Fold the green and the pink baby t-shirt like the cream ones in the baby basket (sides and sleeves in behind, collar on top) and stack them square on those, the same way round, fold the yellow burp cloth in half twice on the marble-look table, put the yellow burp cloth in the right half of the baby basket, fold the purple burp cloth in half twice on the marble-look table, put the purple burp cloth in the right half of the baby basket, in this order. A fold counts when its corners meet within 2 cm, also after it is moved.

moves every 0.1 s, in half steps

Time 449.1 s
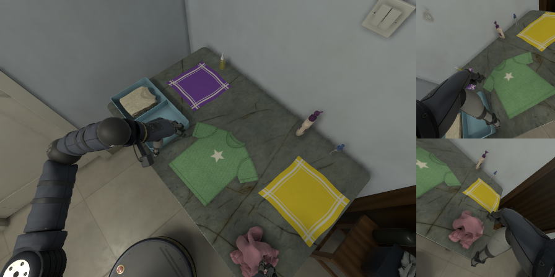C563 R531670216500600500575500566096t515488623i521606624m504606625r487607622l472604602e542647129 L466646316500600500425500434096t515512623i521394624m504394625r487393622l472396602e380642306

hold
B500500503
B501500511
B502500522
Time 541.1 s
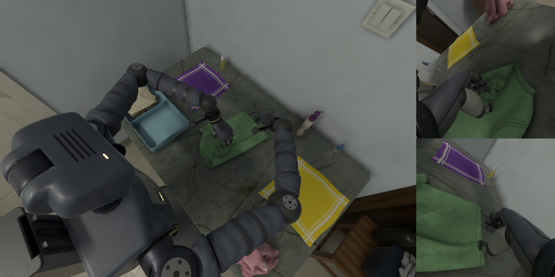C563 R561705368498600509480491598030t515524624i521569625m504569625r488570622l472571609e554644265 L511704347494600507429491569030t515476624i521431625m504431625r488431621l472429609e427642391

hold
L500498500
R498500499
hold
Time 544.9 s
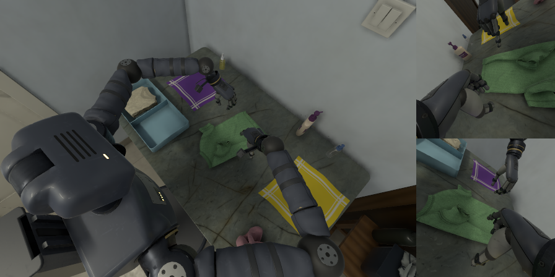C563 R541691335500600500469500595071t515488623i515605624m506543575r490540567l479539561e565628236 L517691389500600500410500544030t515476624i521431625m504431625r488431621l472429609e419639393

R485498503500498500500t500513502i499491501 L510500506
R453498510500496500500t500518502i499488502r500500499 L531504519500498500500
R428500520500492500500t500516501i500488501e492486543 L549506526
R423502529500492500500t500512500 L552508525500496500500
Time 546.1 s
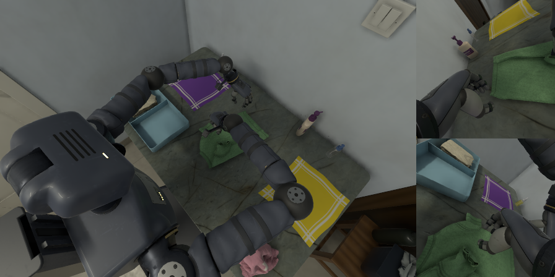C563 R506693358500600499457501590015t515527625i515570626m506543574r490540566l478539560e555627267 L539695396500600500410500543030t515476624i521431625m504431625r488431621l472429609e442641386

R454518548502496501500t501510498i501489498m500500499r500500499l501501499e466514555 L519510493
R461520543t500502500i500496500m500501500r500499500l501500500 L516510490500502500500
R468514535501498498500t501507498i501490498m500500499r500500499l500500499 L512506492500502500500
R475510526501498498500t499496500i499501500m500500501r500500501l500500501 L508506494
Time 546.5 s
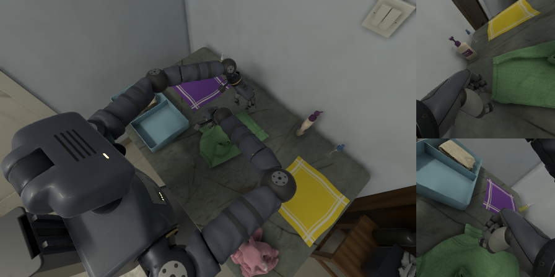C563 R497697367500600499455501589004t515533623i516561625m506544573r490540566l479539559e548630277 L542698394500600500411500545030t515476624i521431625m504431625r488431621l472429609e447643384

R486506517t500497500 L504504495500502500500
hold
R499500502t500498501
hold
hold
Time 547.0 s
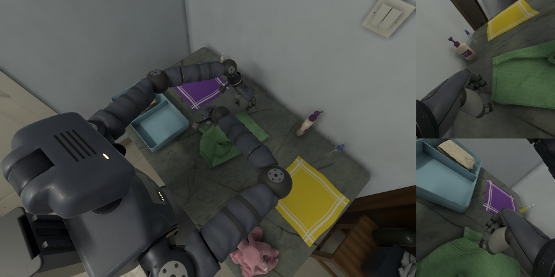C563 R496698368500600500455500589011t515529624i515564625m506544575r490540567l479539560e546631280 L542698393500600500411500546030t515476624i521431625m504431625r488431621l472429609e448643384

R496504499500496500500 L500504500
R492508501500494500500 L500508500
R487512502500494500500 L498516499
R482516503502492501500 L498520499
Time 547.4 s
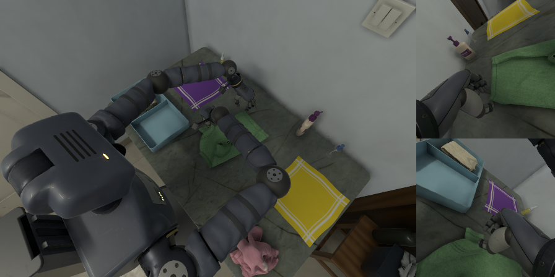C563 R495699369500600500452500588011t515529625i515564625m506544575r490540567l479539560e545633280 L542700393500600500411500546030t515476624i521431625m504431625r488431621l472429609e448644383

R479522503502488501500 L498526499
R482526503500486500500 L498528499500498500500
R487526502500486500500 L498528499
R489526501500488500500 L497528500
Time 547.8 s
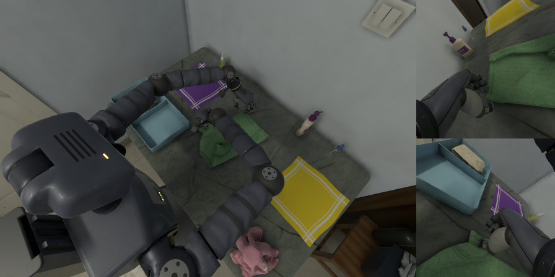C563 R491705369500600500444500583011t515529625i515564625m506544575r490540567l479539560e543638282 L542706393500600500411500545030t515476624i521431625m504431625r488431621l472429609e448647383

R492528501500490500500 L498526499
R497530500500494500500 L500524500
R500526500 L500524500
R500524500e496508502 L500520500
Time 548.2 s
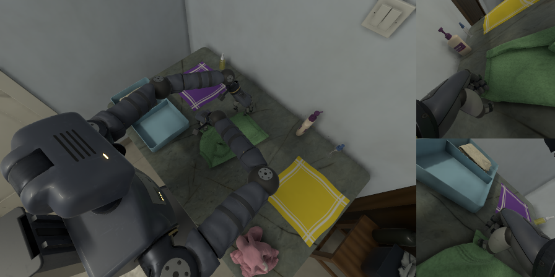C563 R490711369500600500440500580011t515529625i515564625m506544575r490540567l479539560e541643283 L541712393500600500411500545030t515476624i521431625m504431625r488431621l472429609e448650381

R500518500 L500512500
R500512500 L500508500
R500506500
hold
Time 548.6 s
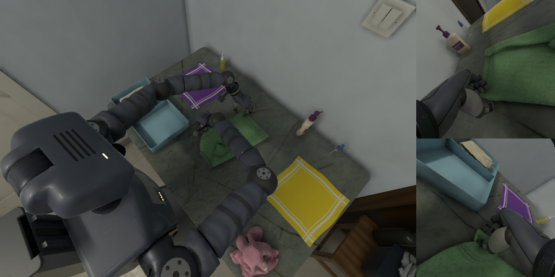C563 R490714370500600500440500580011t515529625i515564625m506544575r490540567l479539560e541644283 L542714393500600500411500545030t515476624i521431625m504431625r488431621l472429609e449651381

L498500499
hold
hold
hold
R500502500 L500502500
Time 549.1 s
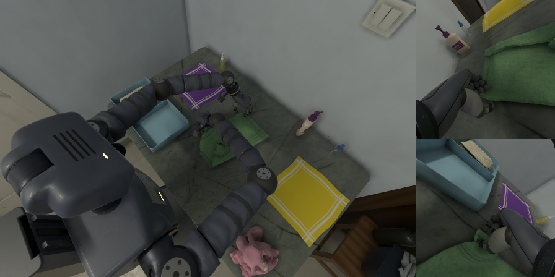C563 R490714370500600500440500580011t515529625i515564625m506544575r490540567l479539560e541644283 L541714393500600500411500545030t515476624i521431625m504431625r488431621l472429609e449651381

L500506500
R500504500500498500500 L500506500
L500506500
L500508500
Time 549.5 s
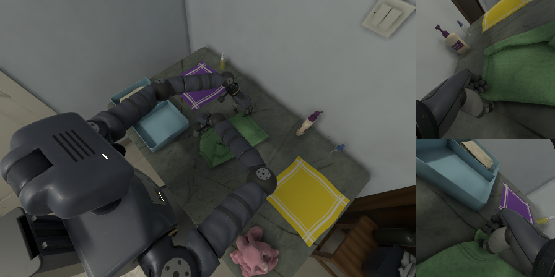C563 R490714370500600500439500579011t515529625i515564625m506544575r490540567l479539560e541645283 L541715393500600500411500545029t515476624i521431625m504431625r488431621l472429609e449652381

R500504500 L500510500m500500501
L500512500
Lm500499501
Li500499501m500498501
Lt500497500m500500501r500505500l500506500
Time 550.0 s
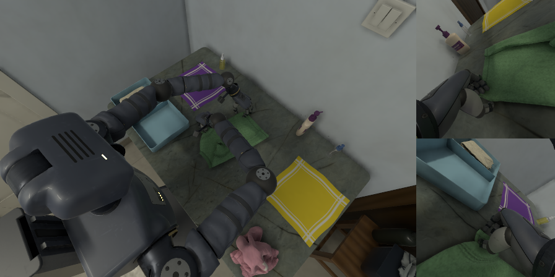C563 R490715369500600500439500579011t515529625i515564625m506544575r490540567l479539560e541645283 L542715393501600500411501545028t515476624i521433625m504433625r488431621l472429609e449652380

R500504500 Lt500493499i500502500m500501500
Rt501501499 Lt500489498i500504499m500503500r500505500
Lt500493499r500503500l500503500
Lt500498500i500502500
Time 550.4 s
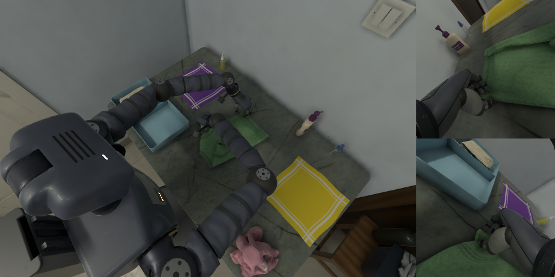C563 R490715369500600500439500579010t515529624i515564625m506544575r490540567l479539560e541645283 L542715393501600500411501545016t516467623i521436624m504436624r488437621l472436609e449652380

Rt501500500 Lt500502501r500502500l500502500
Ri500499500r500500499l500500499 Lt500503501r500502500l500502500
Rt501506499i501494499m500500498r500500498l500500498 Lt500503501r500502500
Rt501511497i502489497m500500497r500500497l501500497 Lm500500501r500502500
Rt501513497i502488496m500500497r500500497 Li500499501l500501500
R502502501t501508498i501493498m500500497r500500497l501501497 L497510503502500501500t500501500
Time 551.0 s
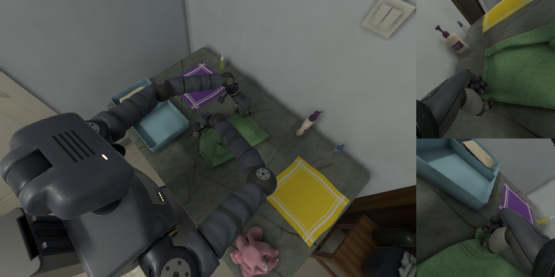C563 R490715369500600500439500579000t516539621i517554622m506544572r490540564l479539557e541645283 L542715393501600500411501545019t515470624i521436625m504436625r488440621l472438609e449652380

Rt500500501i500500501m500500497r500500497 Ll500501500
Rt499497501i499502501m500500497r500500497l500500498 Lr500501500
Rt499497501i499503501m500500497r500500497l500500498
Ri499503501m500500497r500501498l500501498
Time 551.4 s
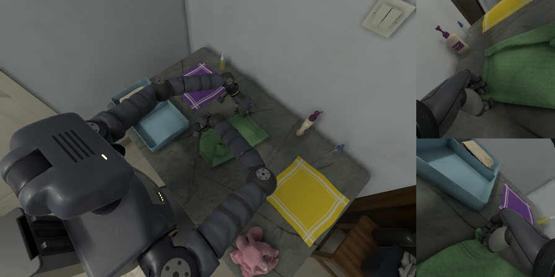C563 R490715369500600500439500579000t515538622i516556623m506544568r490540560l479540555e541645283 L542715393501600500411501545019t515471624i521436625m504436625r488441621l472439609e449652380

Rt500497501m500500499r500501500l500501500
Ri500502501m500500501r500501501l500500501
Rt500497501i500502501m500500503r500500502l500499502 Lt500501500
Rt500502500i500498500r500500502l501499502 Lt500496500i500502500m500502500
R502504501t502516495i503484494 Lt501483495i500509498m500505499
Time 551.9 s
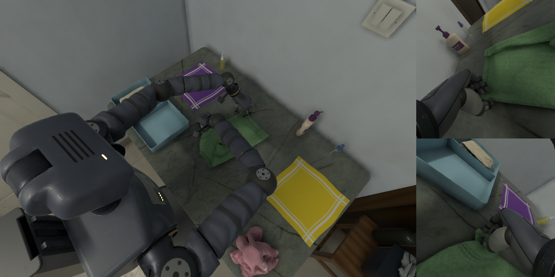C563 R490715369500600500439500579000t515537623i516557625m506544570r490541562l479540556e541645283 L542715393501600500411501545017t515469624i521437625m504437625r488441621l472439609e449652380

Rt504530487i506471485m500500499r500501499l500501499 L499512502t503469488i499516495m500509497l500501500
R500504500t505534481i507468480m500500497r500500497l500500498 L500510500t505464481i499520492m500511496r500501500l500502500
R500504500i506468480l500500498 L500508500t504473485i499516493m500509497r500502500l500503500
Rt505532481m500500497r500500497l500501498 L503508500i499517493r500503500
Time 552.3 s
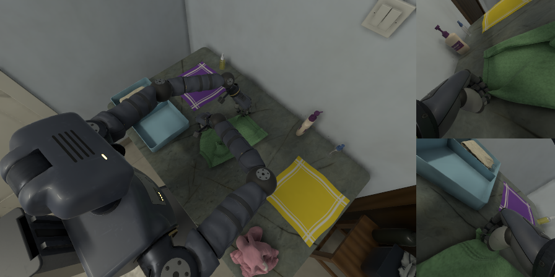C563 R490715369500600500439500579000t516543621i517552623m507544567r490541559l479540554e541645283 L542715393501600500411501545000t516456620i520442623m504443623r488442621l472441609e449652380

R502506501t505532481i507468479m500500497l500501498 Lt504472484i499518493m501509497r500503500l500503500
Rt505532481i507468479m500500497r499501498l500501498 L503510500t505472484i500519492r500503500
Ri507467479l500501498 L503510500t505471484i502520492m501509497l500502500
Rm500501498r500501499 L502508501t506471483m501509496r500502500l501502500
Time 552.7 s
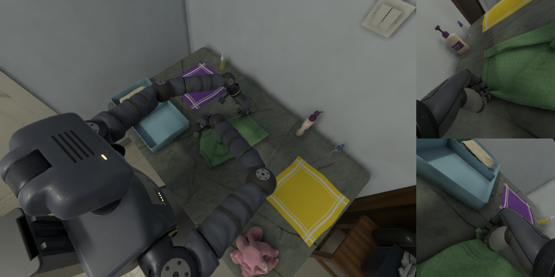C563 R490715369500600500439500579000t516543621i517552623m507544564r490542557l478542551e541646283 L543715393501600500411501545000t517454620i525443624m504445624r488446621l472444609e450652380

Rt505533481r500501499 Lt505471483i500521491m501510496r500502500
Ri507467478 Lt504473484i492517493m500510496r500503500l500503500
Rr500501499 L499510502i494518492
Lt507473484i497521491m501511495
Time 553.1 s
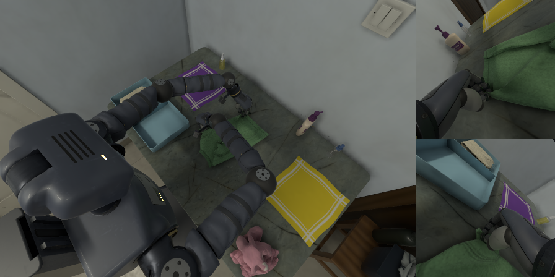C563 R490715369500600500439500579000t516543622i517552624m507545563r490543556l478542551e541646283 L543715392501600500411501545000t512452619i521444624m503445624r488449621l472447609e450652380

Ri507466478 L499510502r500501500l500501500
Lt508473484m502512495
Lr500501500
Li497521490l500501500
R500506503 Lt507472483m500513494
R499502507500502500500t505534480
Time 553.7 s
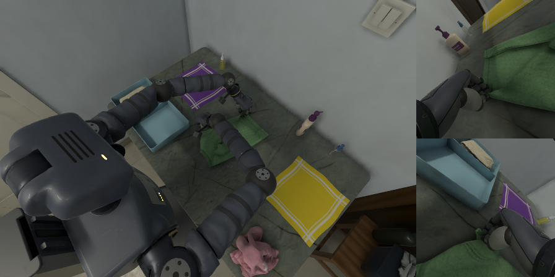C563 R490715370500600500439500579000t516543622i517552624m507545563r490543556l478542551e540646283 L543715392501600500411501545000t512452620i522444625m503445625r488450621l472448609e450652380

R500496513 L499508502
R499488520499504502500 L499506502500500503500i498522490r500501500
R500480521499506502500e490500512 L499502502
R501472514498504499500e496506502 L500498500499502504500
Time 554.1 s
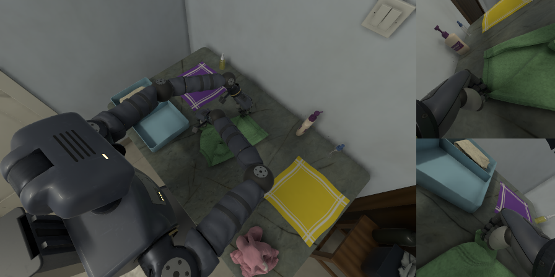C563 R489712373500600500442500581000t516543622i517553624m507545563r490543556l478542551e539645285 L543715392500600500411500545000t511452620i520444625m502445625r488451621l472448609e450652380

R503468503500504500500e504494498 L503494500500502506500t509471482i499523489m503513494l500501500
R508464494i507465477e512480495 L505490494503502505500
R510462488 L506486492503502505500
R512464486500498500500 L508486491503502505500
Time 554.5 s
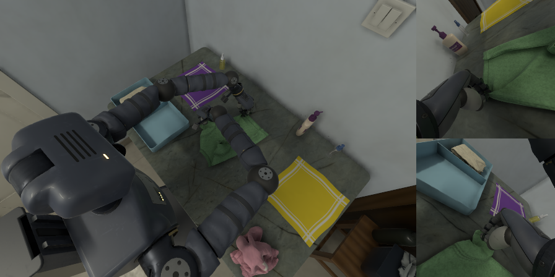C563 R491704372499600500443500582000t516543622i517553624m507545563r490543556l478542551e541643284 L544712391495600502412495547000t513452620i522444625m504445626r488451621l472449609e453650379

R513466485502498501500 L508488491505502507500
R514470478503498503500 L506490490505502507500
R516472472503496503500 L507488488505504507500
R519476471503496503500 L507488488506504505500
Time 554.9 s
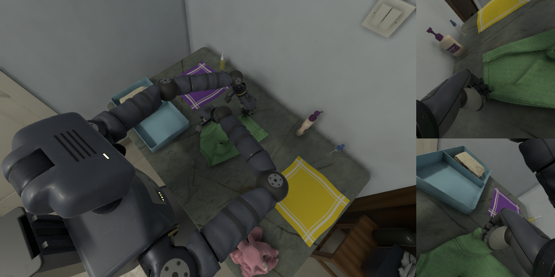C563 R495697367498600502441497581000t516543622i517553624m507545563r490543556l478542551e546640278 L545710389490599506413489549000t513452620i522444625m504445626r488451621l472449609e456648377

R520480470505498504500 L509492486508504506500
R519484469505496504500 L509494486506504508500
R520488467503496503500 L510492488505504507500
R523492467503498503500 L510494488506502505500
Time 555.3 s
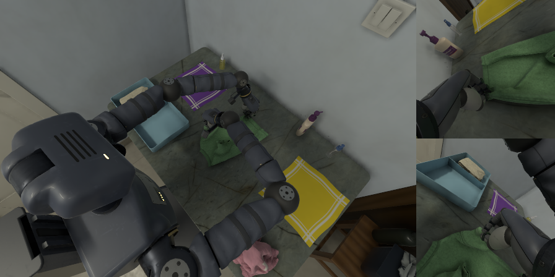C563 R499694360496600505439493579000t516543622i517553624m507545563r490543556l478542551e552639270 L547708387486598511415482550000t513452620i522444625m504445626r488451621l472449609e460645375

R523494467505496504500e524498460 L509496486506502505500
R521496466505496504500e522502458 L509496484505504507500r500501500
R521498466505496504500e520506457 L510498485506504508500
R521506468505496504500 L511502483508504506500
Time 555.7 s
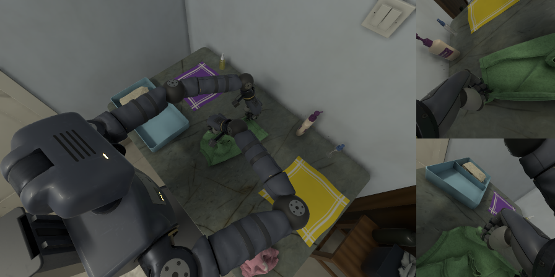C563 R504693353493599509437488577000t515543622i517553624m507545563r490543556l478542551e557640261 L549708383481597516418475551000t513452620i522444625m504444626r488451621l472449609e465644371

R521512468503496505500 L510502485509504505500
R519518469503498505500 L510504485507506504500
R520520470505498504500 L510506485506506505500
R519522471506496505500 L509508484508504506500
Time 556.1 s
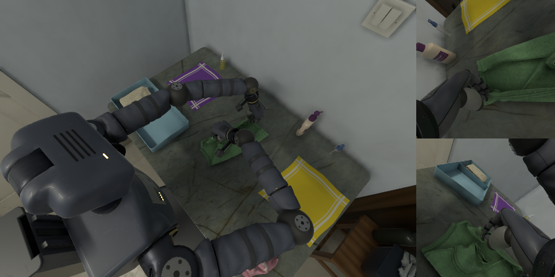C563 R508697346489599512436484575000t515543622i517552624m507545563r490543556l478542551e560644252 L551709380478595522421469553000t513452620i522444625m504444626r488452621l472449609e469643367

R518524473506496505500 L509506484508504506500
R516528474506496505500 L510506485506504505500
R514528478505496507500 L510510485506504505500m501514493
R514526480505498507500 L507510488506504505500
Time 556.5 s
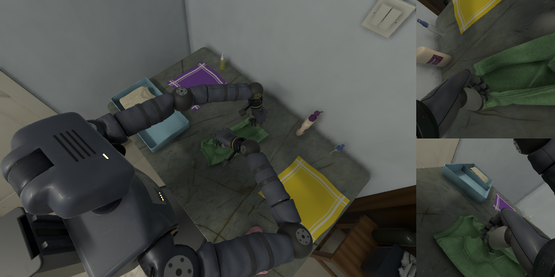C563 R511703341484597516435477572000t515543622i517552624m507545563r490543556l478542551e561651244 L553711377475593527424463554000t513452620i522444625m504444626r488452621l472449609e473643362

R511524483505498504500 L506508490505502504500
R509520489503498503500 L505506494505502504500
R505514494502498501500 L504504495
hold
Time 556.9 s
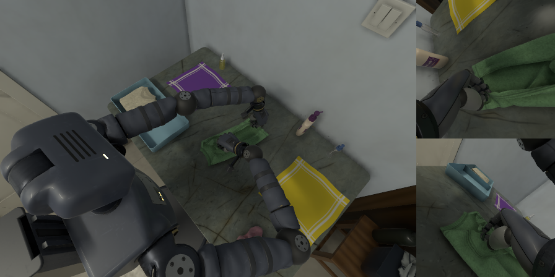C563 R513707339482597518434475571000t515543622i517553624m507545563r490543556l478542551e560655240 L554712376473591530426460554000t513452620i522444625m505444626r488452621l472449609e477644357

hold
R498500499
R501502496
R505506494502500501500 L500498500
